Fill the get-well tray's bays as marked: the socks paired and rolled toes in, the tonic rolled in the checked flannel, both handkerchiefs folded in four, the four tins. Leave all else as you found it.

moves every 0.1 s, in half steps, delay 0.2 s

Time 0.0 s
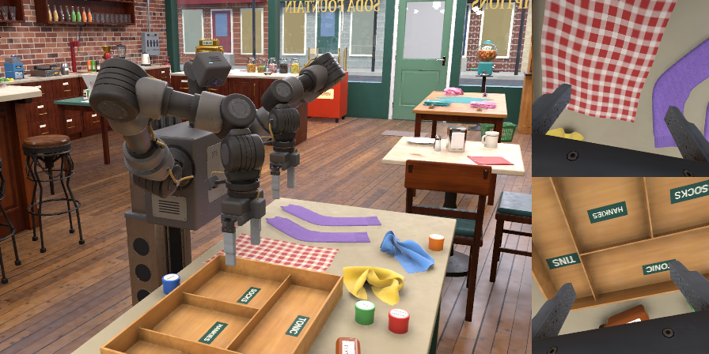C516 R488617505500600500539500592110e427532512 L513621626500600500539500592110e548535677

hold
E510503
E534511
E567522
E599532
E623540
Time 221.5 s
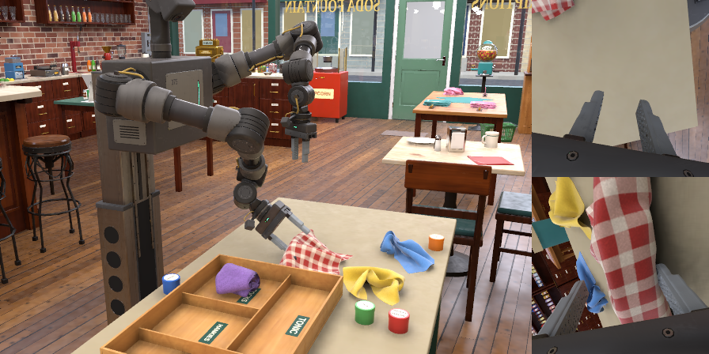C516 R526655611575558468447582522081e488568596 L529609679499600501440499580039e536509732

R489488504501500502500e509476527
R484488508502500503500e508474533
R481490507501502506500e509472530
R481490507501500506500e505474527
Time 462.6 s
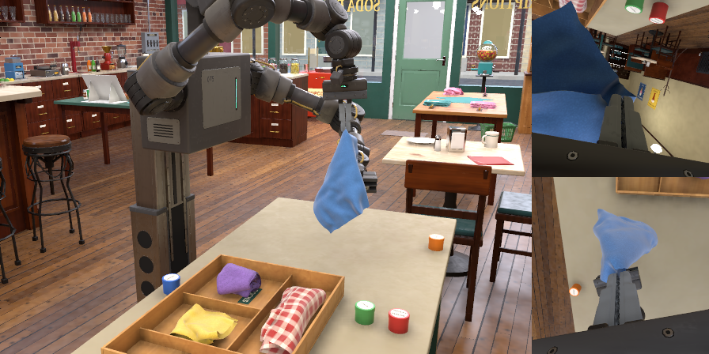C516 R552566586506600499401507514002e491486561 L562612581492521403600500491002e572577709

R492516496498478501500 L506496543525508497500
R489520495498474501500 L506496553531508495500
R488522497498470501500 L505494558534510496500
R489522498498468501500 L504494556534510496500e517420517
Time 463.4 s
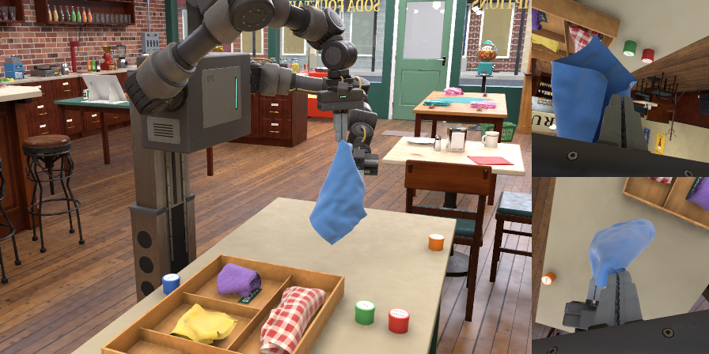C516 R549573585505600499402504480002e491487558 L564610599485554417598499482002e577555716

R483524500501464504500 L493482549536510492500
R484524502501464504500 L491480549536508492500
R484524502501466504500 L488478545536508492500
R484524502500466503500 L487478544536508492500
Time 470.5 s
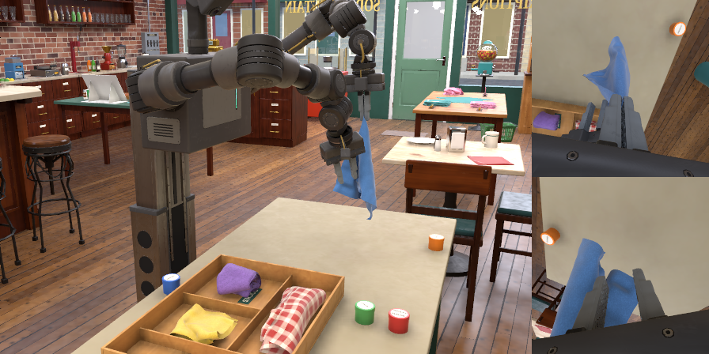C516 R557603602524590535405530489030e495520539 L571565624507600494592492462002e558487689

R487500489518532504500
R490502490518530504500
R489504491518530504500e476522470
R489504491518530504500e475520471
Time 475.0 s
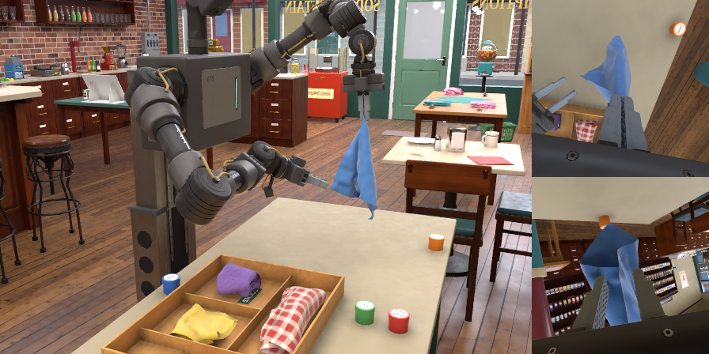C516 R543611617588540526472500596030e463599533 L571565624506600494592492462002e558487689

R504498502500502497500
hold
hold
hold
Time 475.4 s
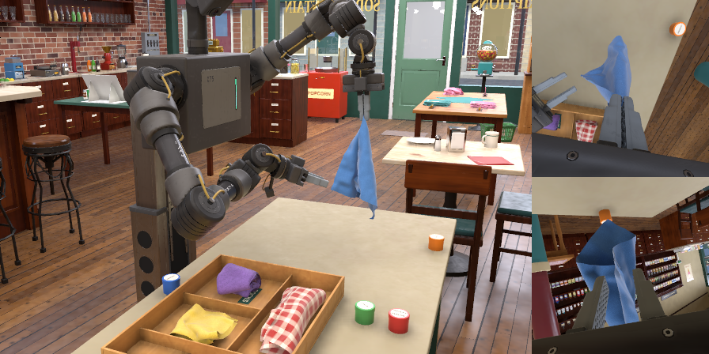C516 R543611618589538524474500596030e460606538 L571565624507600494592492462002e558487689

hold
R500500500
hold
hold
R503502500
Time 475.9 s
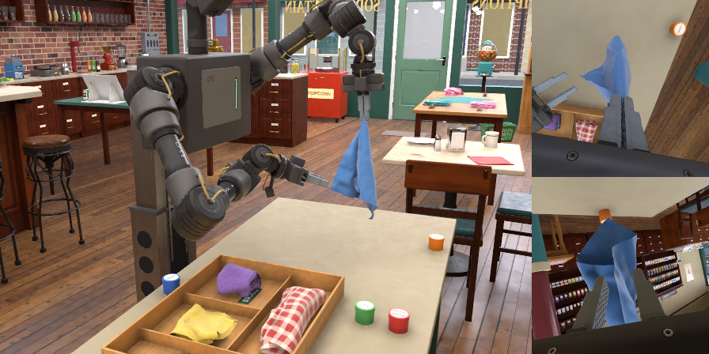C516 R543611618589538524474500597030e460606538 L571565624507600494592492462002e558487689

R510504503
R515506504
R519508506
R520510508
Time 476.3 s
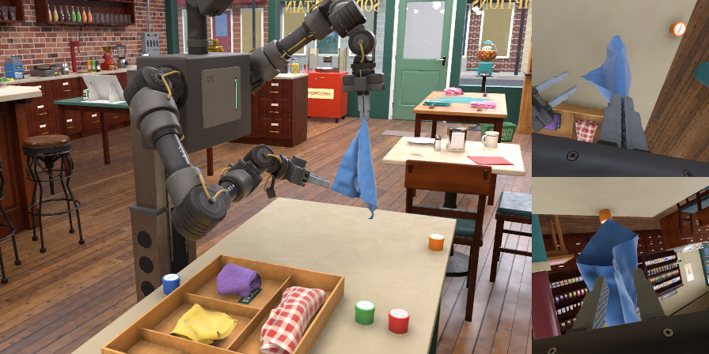C516 R545611618589538524474500597030e462605538 L571565624507600494592492462002e558487689

R522510506
R521510505
R521510505
R516508506
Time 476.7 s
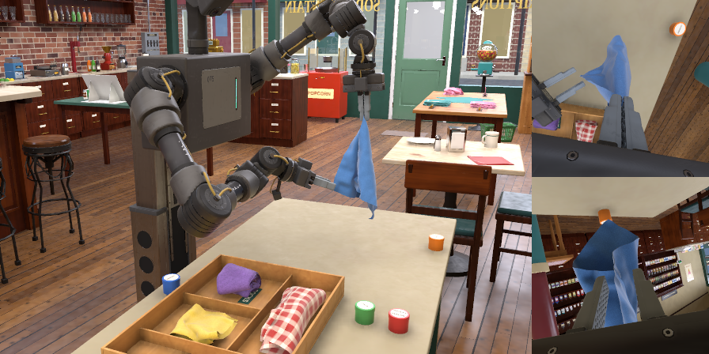C516 R550614619589538524474500597030e465604539 L571565624507600494592492462002e558487689

R512504503e513492501
R507502503e509492499
hold
hold
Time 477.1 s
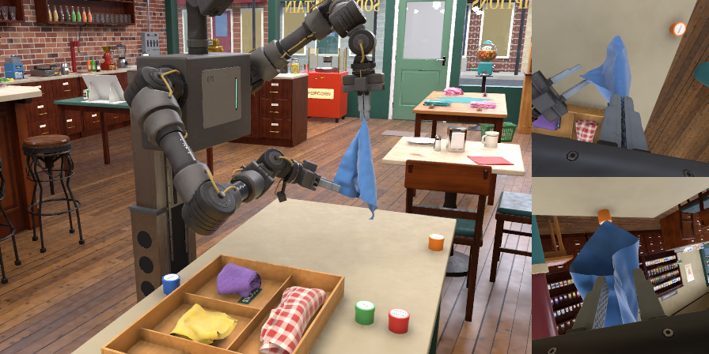C516 R552615620589538524474500597030e467603540 L571565624507600494592492462002e558487689

R500500500500500500470
hold
R500500500
hold
hold
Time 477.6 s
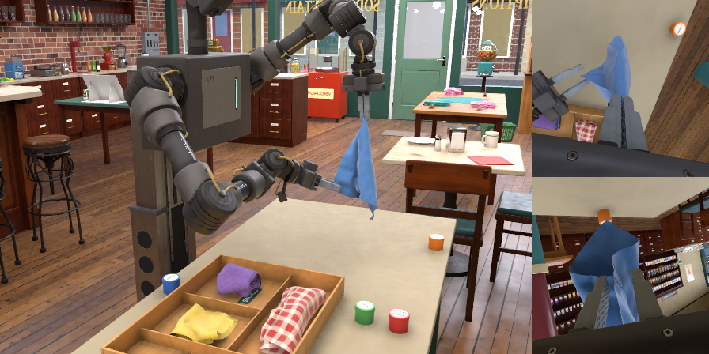C516 R553615620589538524474500597020e467603540 L571565624507600494592492462002e558487689

hold
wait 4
R496498498498496504500 L497502502501494504500e494492499
R491496491497490510500 L495506506503486508500e490490497
R487494482494484516500 L490510510505478511500e497498495
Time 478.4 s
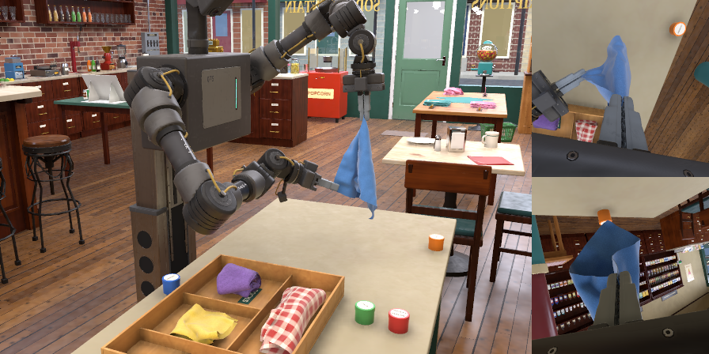C516 R553615620589538524474500597002e467603540 L571565624507600494592492462002e558487689

R483496476491482521500 L485516510507472513500e505510494
R483494473489480525500 L487518512506470515500e512516496
R482494471490478527500 L486520515506470515500
R482494471488478528500 L486522515504468517500
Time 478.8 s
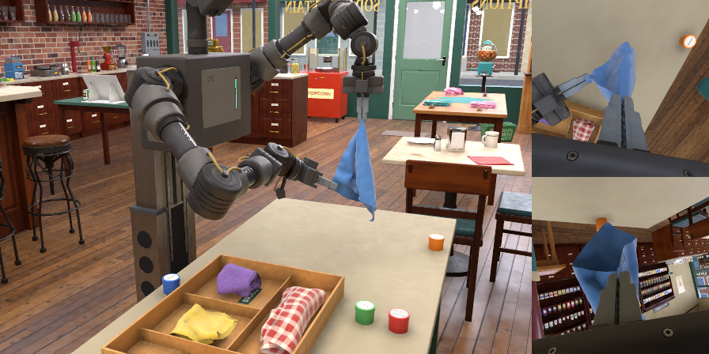C516 R550613617583546531465501594002e472588530 L569567626500600498597499475002e557486688

R480492472487476527500 L484522516503468515500
R481488474486476525500 L484520516500470514500
R481486474486476525500 L484522516498470514500
R483486476483476524500 L484522516498470514500
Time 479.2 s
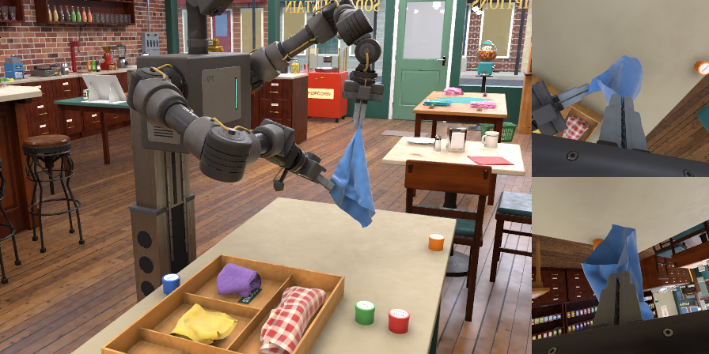C516 R546612611566564539449500586002e479561523 L566572629488599500599512500002e562492691

R483486476483476524500 L486524518498472514500
R484484477482476523500 L487522519498474514500
R483484476481478521500 L488522518498474514500
R484482477478478521500 L488524518497474512500
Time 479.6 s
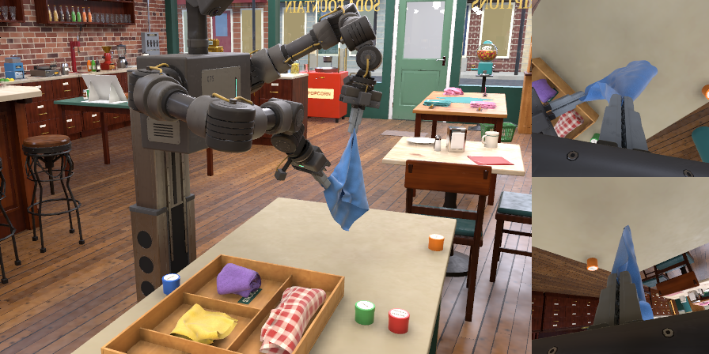C516 R543609607550576541437500578002e482550523 L564577632480598496596520518002e567498696

R483482480477478519500 L487524517497474512500
R486480483477478519500 L486526518497474512500e517532547
R488480487478478521500 L486524518494474512500
R488478487477478519500 L484526516494474512500
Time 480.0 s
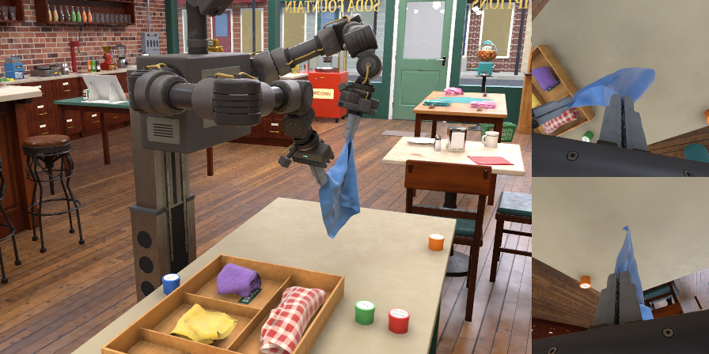C516 R539605601530589534425500566002e487535527 L561582636472595489588530536002e572506707

R489478488476480517500 L484526516492472513500e515552556
R490478490474480516500e530430552 L483526514491472511500e514554557
R489478491474480516500e528422559 L483526514491472511500
R490476493473480514500e525414569 L482526516491474511500
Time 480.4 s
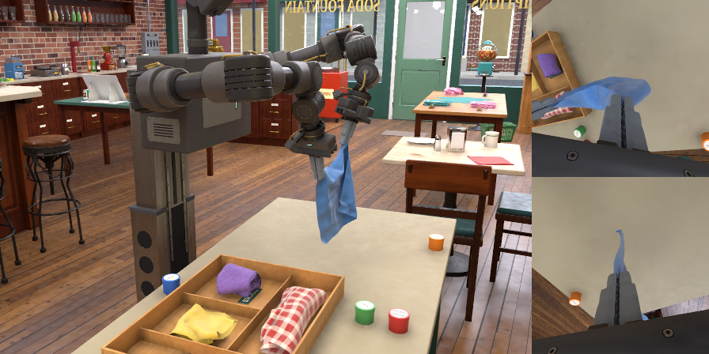C516 R537601599514596523416500554002e493523536 L558588639467592478576539551002e575516718

R490478493473482514500e521422571 L483526514491474511500
R493480493478486511500e516440560 L485520510493478507500
R495486493483490507500e510460545 L490514507495484506500
Re506478525
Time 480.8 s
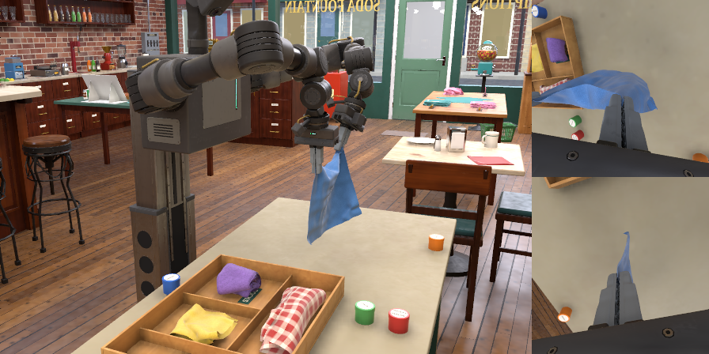C516 R535597597503600507410499543002e497510546 L555592642465588468564547560002e575523726

L499502498
R499500498
hold
hold
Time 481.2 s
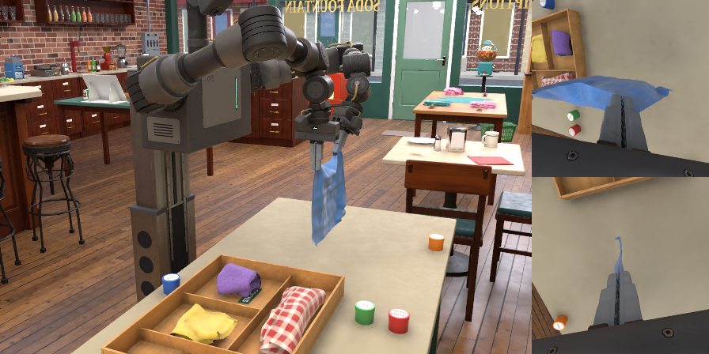C516 R534595596499600500408500539002e498505552 L554594643465586463559550563002e575526730

hold
hold
R500500503500498500500 L501500502
hold
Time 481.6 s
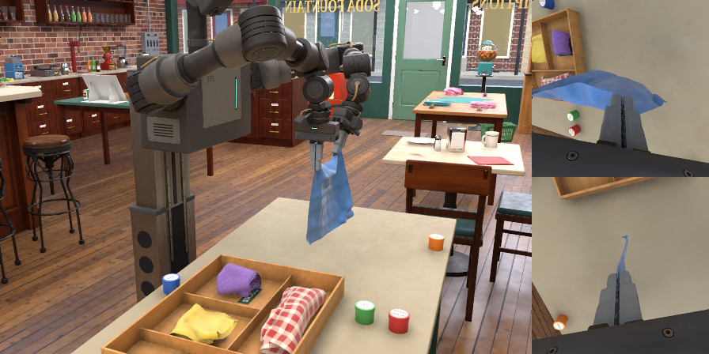C516 R534595597500600500408500539002e498505552 L554594643465586463559550563002e575526730

hold
hold
hold
hold
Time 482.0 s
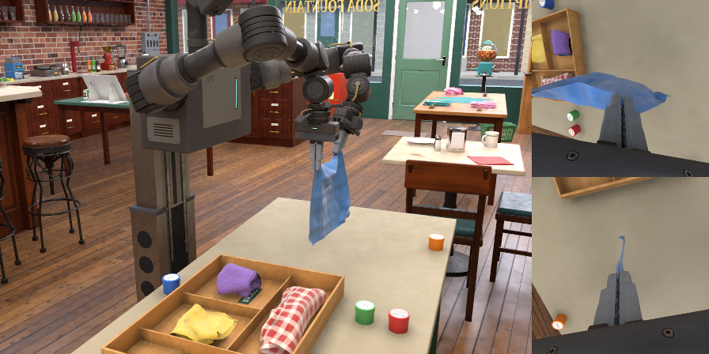C516 R534595597500600500408500539002e498505552 L554594643465586463559550563002e575526731

hold
R486506498 L486508500498502501500
R469514498 L470518502495506503500
R454526498 L456530504493508505500
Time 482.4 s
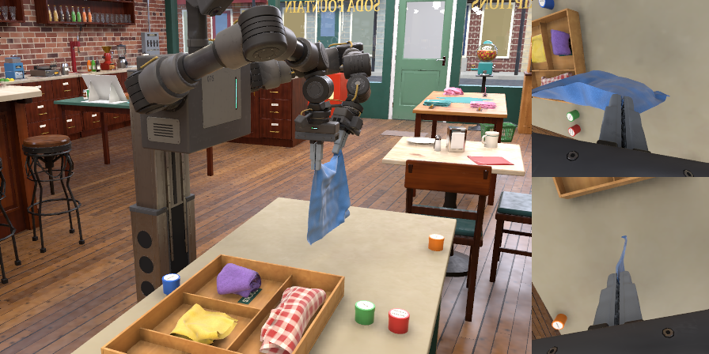C516 R534595597500600500408500539002e498505552 L554594643465586463559550563002e575526731

R446534497 L449538504491510509500
R443540496 L446544504490512510500
R448544496 L451546503491512511500
R471550494 L473550500491504509500
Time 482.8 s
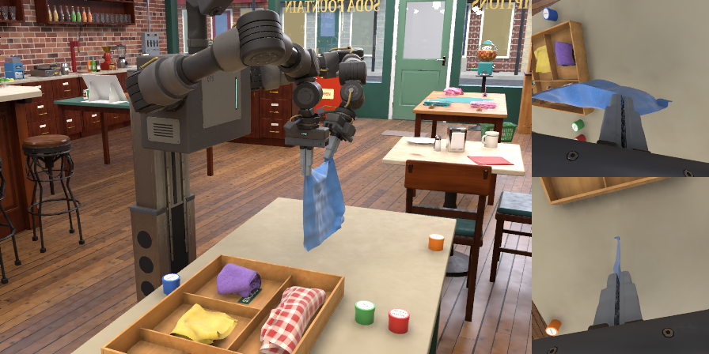C516 R525601596500600500408500539002e497509547 L544601644459583462560556557002e576534732

R499554491 L500554493495496506500
R527552486 L527550486497488502500e502528499
R544546483 L545546480500482500500
R554540479 L554540479502480499500
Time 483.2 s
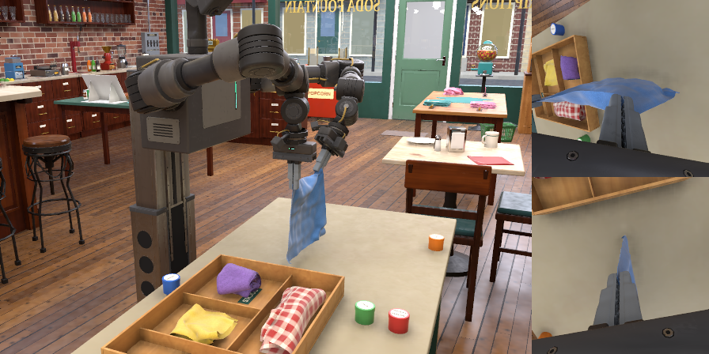C516 R520610595499600500408499539002e498515545 L540610644454579459559562553002e576541733

R554536476e510526507 L555538478503482498500
R556534475e512522513 L555534478504486495500
R557534476 L557534476504488495500
R555534478 L557534476502490496500
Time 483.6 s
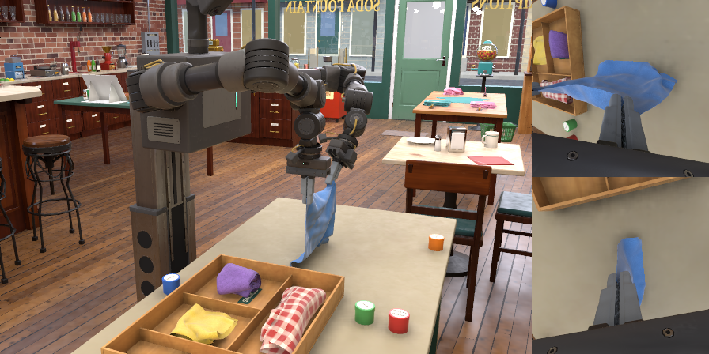C516 R530619591499600500408499539002e500522545 L550619639460579454552561560002e576546731

R555536478 L555536478503490498500
R557538476 L555536478503492498500
R555536478 L554536476505492497500
R554536476 L554538476505492497500e502506459
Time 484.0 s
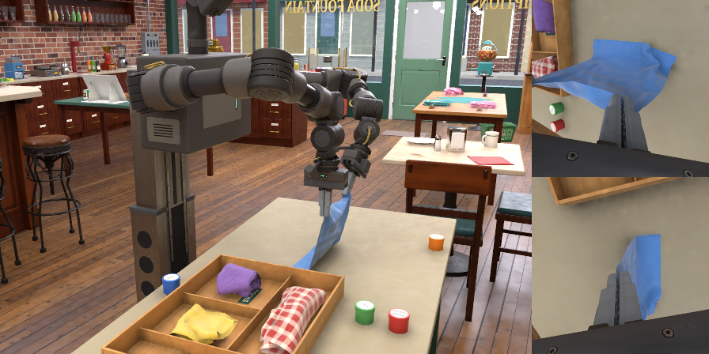C516 R543627585499600500408499539002e504530549 L563627634465581453548558566002e577550723

R555536478 L555538478504492495500
R555536478 L555536478
R554536479 L554536479503496498500
R544530483 L543528481
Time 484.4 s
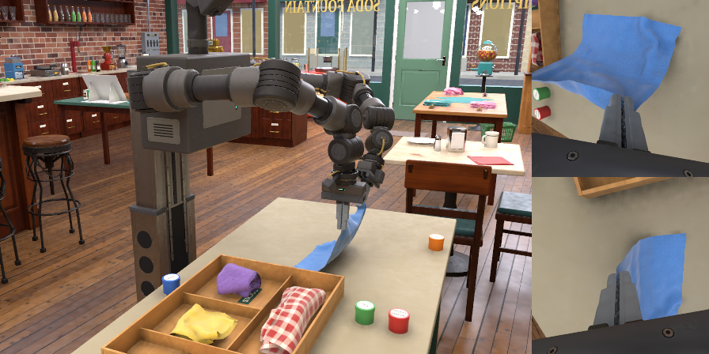C516 R553634581499600500408499539002e507535554 L573634629469583454546555569002e578551717

R531520488 L530520486503498498500
R514510495 L515510494
R503502498
hold
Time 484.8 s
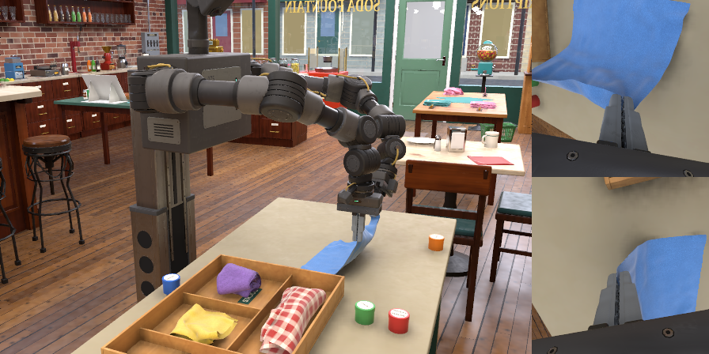C516 R563640577499600500408499539002e511542561 L583641625471585455546553571002e578554708

hold
hold
hold
hold
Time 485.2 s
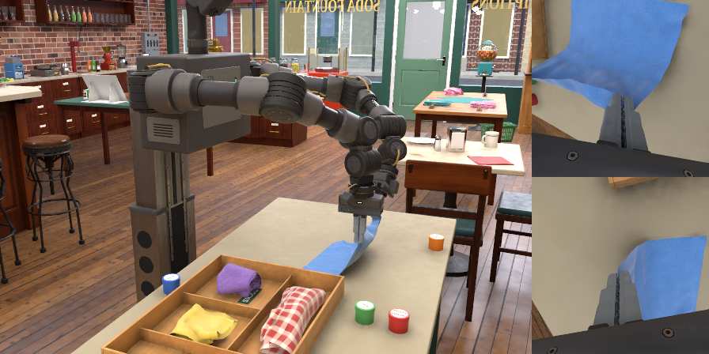C516 R563640577500600500408500539002e511542561 L583641626471585455546553571002e578554708

R499498498 L499498498
hold
hold
hold
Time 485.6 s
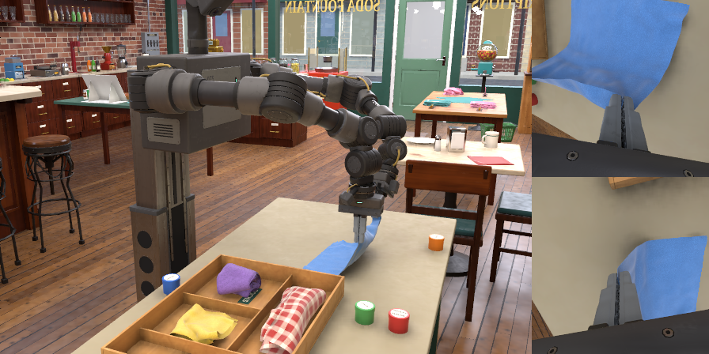C516 R563640577499600500408500539002e511542561 L583640625471585455546553571002e578554708

hold
R492500503499502498500 L494502502
R483500507 L488502504
R472502513499502496500e490486475 L481504508
R466504514499504496500e489490471 L477504512
R464506516499506496500 L472506513
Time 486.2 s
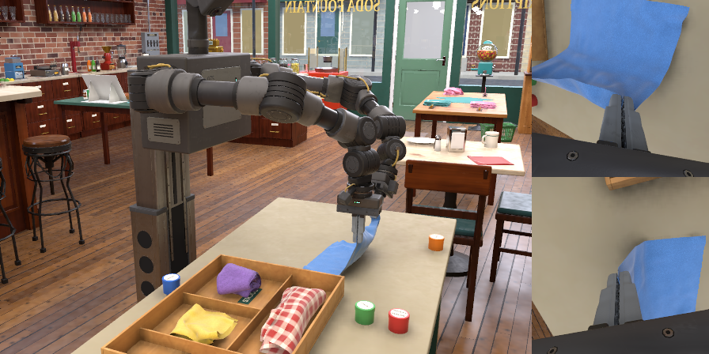C516 R561640578500600499408500540002e510541559 L582641626471585455546553571002e578555708

R464506516498506497500 L475508513
R466508517497504495500 L475512513
R466510517497504495500 L475512513
R466512517498504494500 L473514514
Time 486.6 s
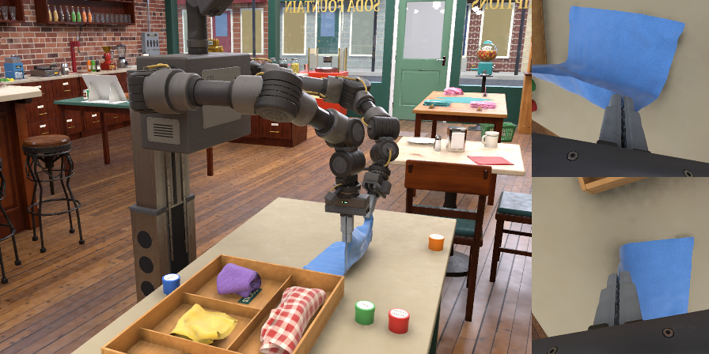C516 R554641581504600498410504543002e508540554 L577642628471585455546553571002e577556713

R468512518497504492500 L474514516
R470516517497504492500 L473516514
R470520517495504493500 L475518513e498506511
R470522517495506493500 L476520515
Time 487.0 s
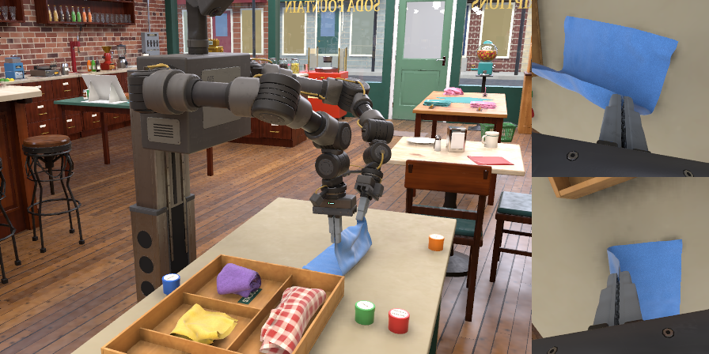C516 R547644584508600496411509545002e506541551 L572645631471585455546553571002e577558716

R473522517496504491500 L479520515
R474524516496504491500 L476522515
R474526516495504493500e505516511 L478522514
R474526516495504493500 L476524515
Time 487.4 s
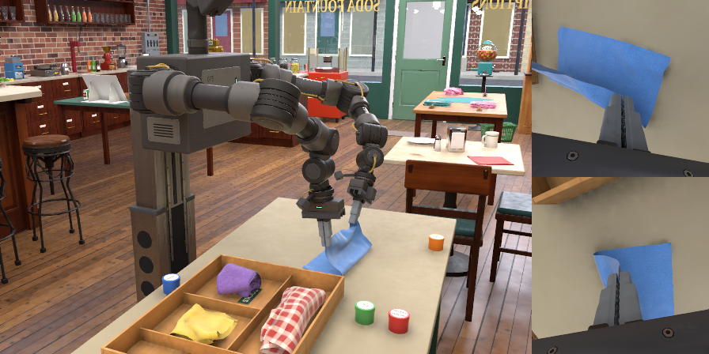C516 R542648588513599492414515548002e506545551 L567649634471585455546553571002e576560719

R476526515495502493500 L479526515
R476526515497502492500 L479530512502500499500
R478528514497502492500 L479530512
R477530512494502492500 L478530511502500499500
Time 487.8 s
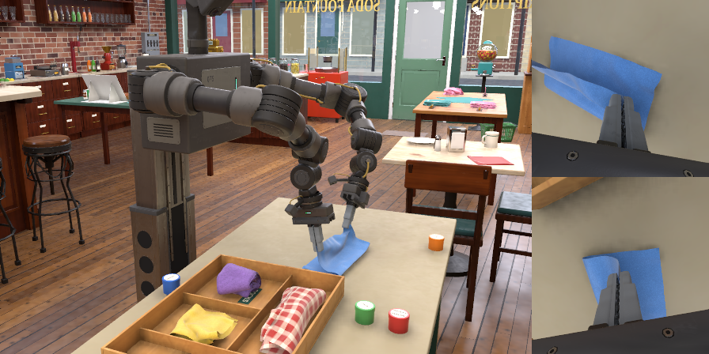C516 R537653591518598489416521549002e507549553 L562654637471585455546553571002e575564721

R480532510494502492500 L481530511502500499500
R485532510495502489500 L484530509503500498500
R490534507495500489500 L489528508
R495528503494500492500 L494522502
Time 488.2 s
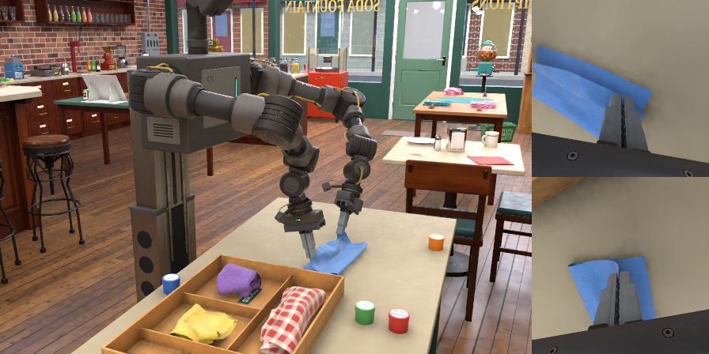C516 R532659594523596485418527550002e507555556 L558660639472586457547552572002e574568722

R500520497497500495500 L500516500502500499500
R502510499
R502504499
R500500500
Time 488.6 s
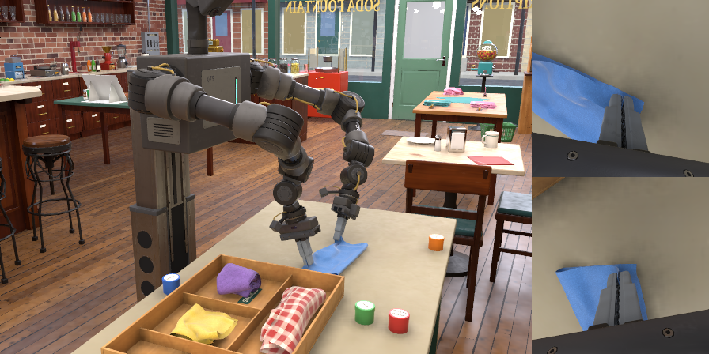C516 R531666594529594482420534549002e507561559 L557665640473587458547550572002e573571721

hold
hold
R497500502500500500510 L501500504500500500510
R493500505500500500515 L503500508500500500514
R490498507 L503498510
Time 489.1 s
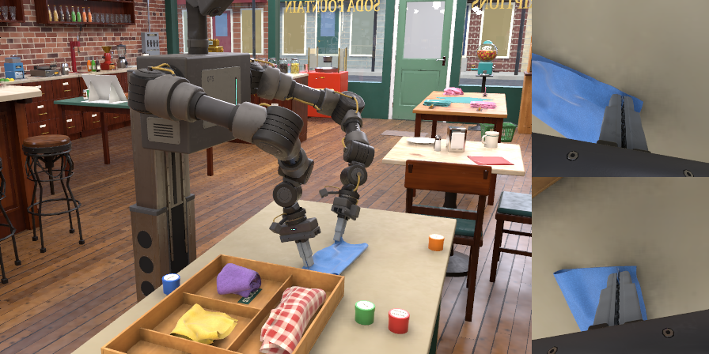C516 R531666594529594482420534549002e507562559 L557665640473587458547550573002e573571721

R489498505501500502518 L503498510502500499510
R489496505502500503500 L504496509e504488502
R489496505502500503505 L506496508503500498504
R489496505503500505500 L506494508
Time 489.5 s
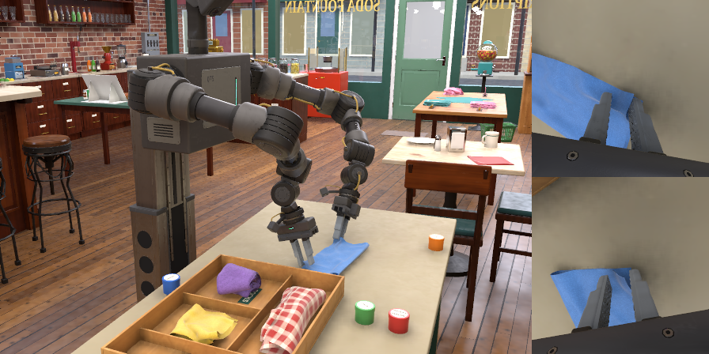C516 R529666596528594483419533549023e507562559 L558665642473587459548549573022e573570723

R491496504502500506500 L505494507503500498500
R495498503 L503496505
R498498504501500502500
R498500501
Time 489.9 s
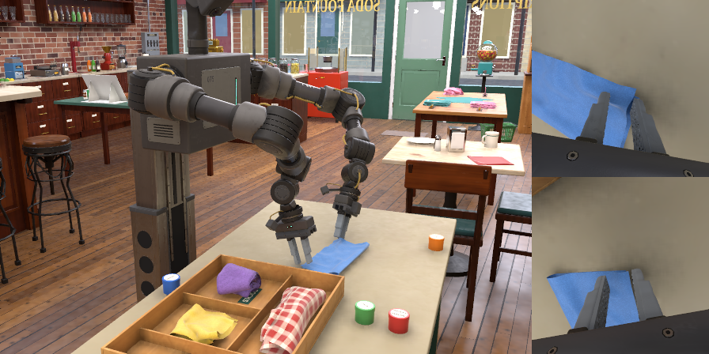C516 R527665597525596484418529550028e507561558 L559664644475588460548547574026e574568723

R500498500500500500503 L500498500500500500503
R497484500502498503500 L503486505503502498500
R495468503505496507505 L507472513508506497505
R493452505507492513500 L512456521510512493500
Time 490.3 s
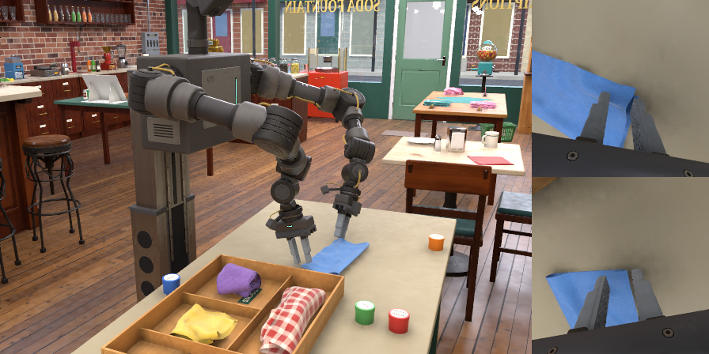C516 R527664597524596485418529550028e507561558 L559664644475588461548547574029e574568723

R492448506508486514500 L515448524511520492500
R502454506508478514500 L520452525512528489500
R510466507507472513504 L521462522512534489500
R517476507504468509500 L518470519509536491500
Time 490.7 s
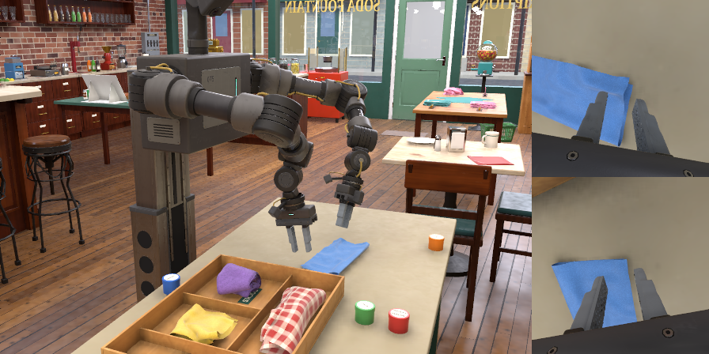C516 R526655598517598491412520544033e507554555 L562655648476592469558539571031e576560723

R522482506503466508500 L518476514507536493503e507460473
R525484507502464506500 L518480514507536493500
R525486507502462506500 L517482513507536493500
R523488508501462504500 L515482511505536494500
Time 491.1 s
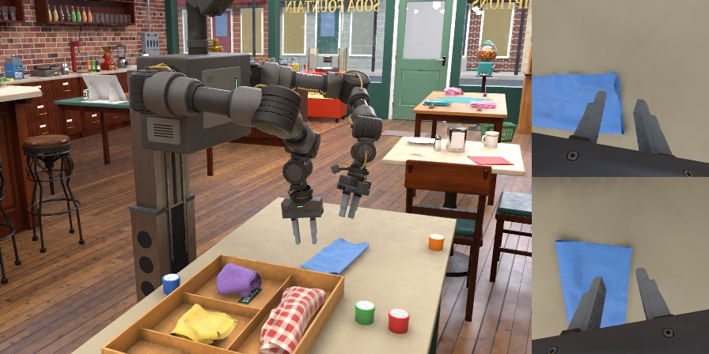C516 R530650599512599498403512520037e507547553 L566648652476595482579530554034e578550717

R526490509501464504503 L517482513504534492500
R527494510501464504500 L517484513504534492500
R527496510498462504504 L517484513504534492503
R524498510498464504500e511486526 L517482513504534492500
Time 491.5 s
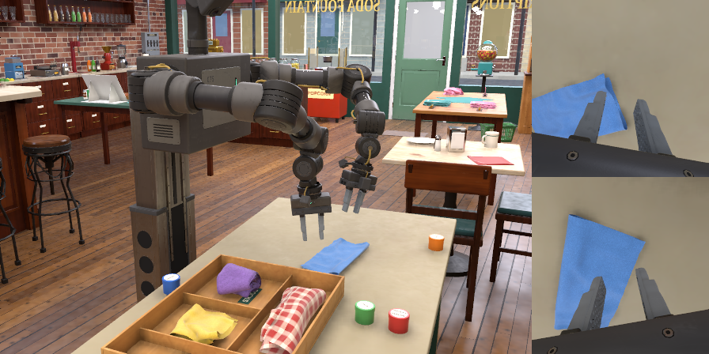C516 R536648601508600501401508494040e508545555 L570645655478597491591524533034e578545713

R523498511500464503500e514486527 L517480513503534490500
R524498510500464503500 L517480513503534490500
R523500511498462504504 L515484514503534490500e500474490
R524498513500462503500 L518480512500534490500e499466491
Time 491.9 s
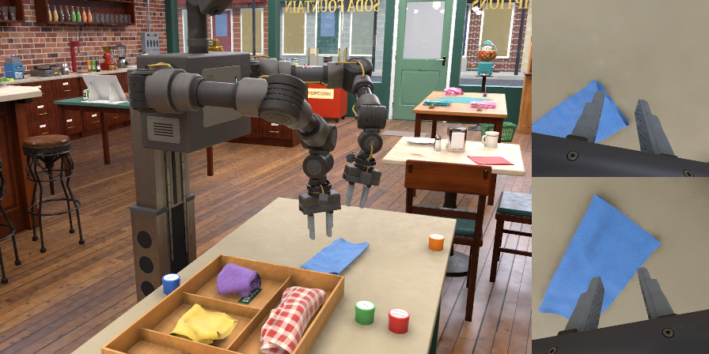C516 R541648603505600501406505468041e510542560 L573641658482598498598518510037e579539710

R522500514500464503500 L517482510500532490500
R522500514500464503500 L515484511499532491500
R522500514498464501503 L513484511499532491503
R522500514497464502500 L515486511499530491500
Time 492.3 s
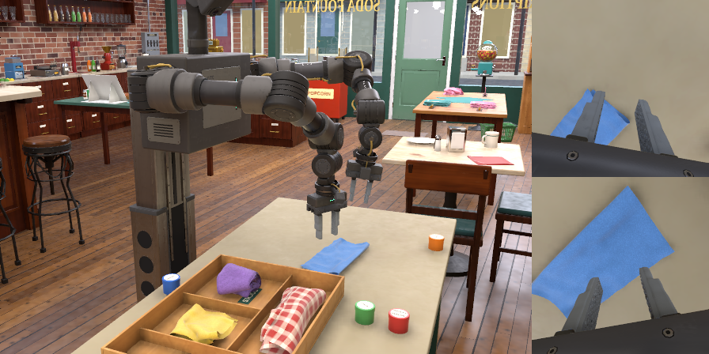C516 R545647606502600502416503446045e512541565 L576638659488599501599512490037e578535709

R523500515497462502500 L516484508499530491500
R523498515498462501500e509512526 L513486508497532490500
R522500514498464501500e502520520 L511488509496530491500
R517500510500472500500e503516515 L509490506497524492500e499498516
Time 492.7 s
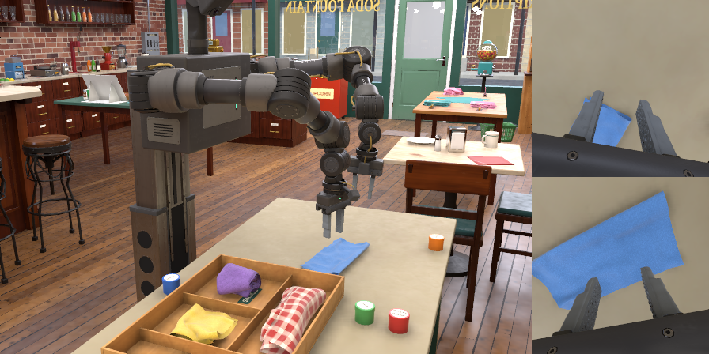C516 R550647609500600500433500426048e514540572 L579635661495600502595506468040e578531710

R511500509500480500503e504510512 L505494504498516497500
R506500505500490500500 L504496502499508498500
hold
hold
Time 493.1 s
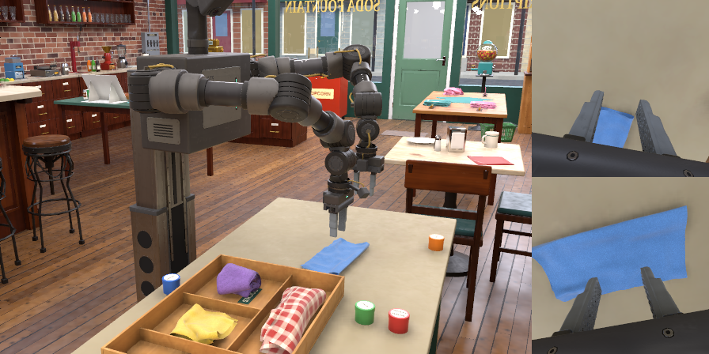C516 R553648611499600500448500415051e515544576 L581633663499600500588500453040e578530713

hold
hold
hold
R500508503
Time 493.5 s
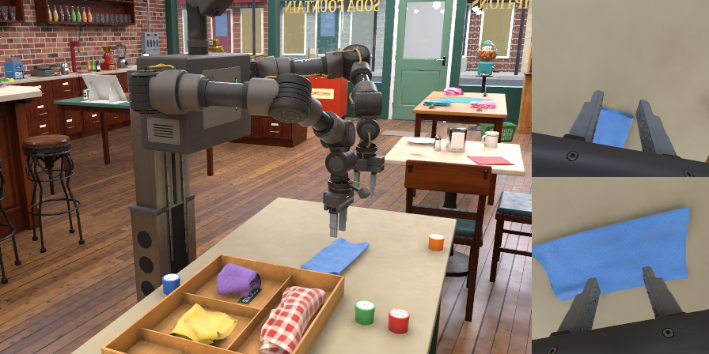C516 R553648611500600500448500415051e515544576 L581633663500600500588500453040e578529713

R502518506
R501528509500498500500e500530510
R503536510e498542511
R503540510e498542514
R501542509e497536517
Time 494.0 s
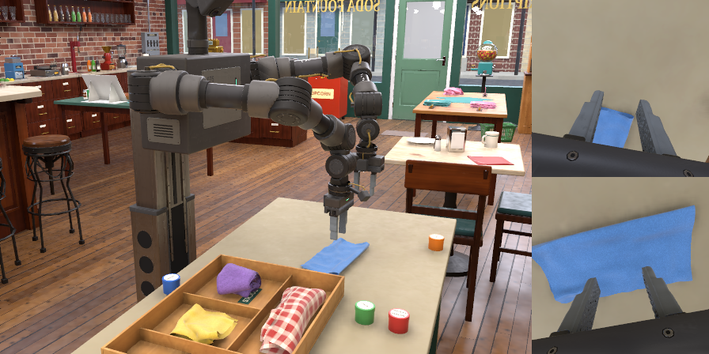C516 R553651612499600500448500414051e515547577 L581633663500600500588500453040e578529713

R499542506e499538516
R500540503e495538511
R501540502e494544509
R500540500e494540509
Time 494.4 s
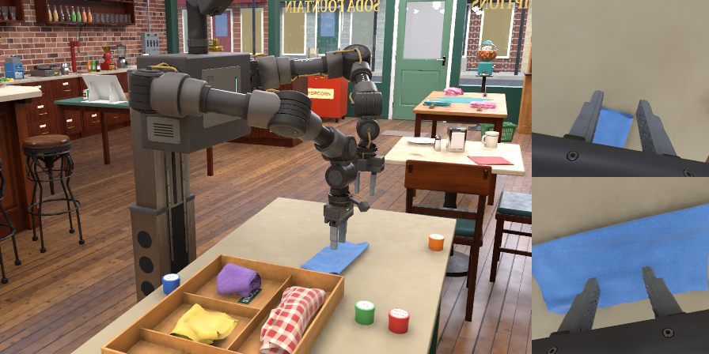C516 R554661614499600500448500414051e515558581 L581633663500600500588500453040e578529713

R498534501e495530511
R500520500e497516507
R500510500499500498497
hold
